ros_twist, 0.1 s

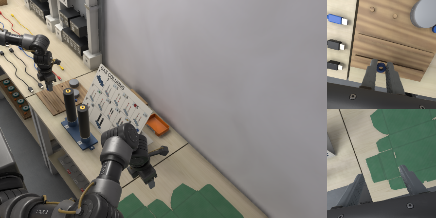R 485 -370 332, 26 0 -97, 0 -100 0, 70. L 441 492 79, 1 0 -100, 13 -99 0, 18. Camera 117 -787 1255, 48 51 -72, 80 -58 13

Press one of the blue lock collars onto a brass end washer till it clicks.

right_twist: {linear: {x: 0.000, y: 0.000, z: 0.000}, angular: {x: 0.00, y: 0.00, z: 0.00}}
right_gripper: {position: 0.070}
left_twist: {linear: {x: 0.010, y: -0.165, z: 0.176}, angular: {x: 0.00, y: -0.02, z: -0.17}}
left_gripper: {position: 0.000}
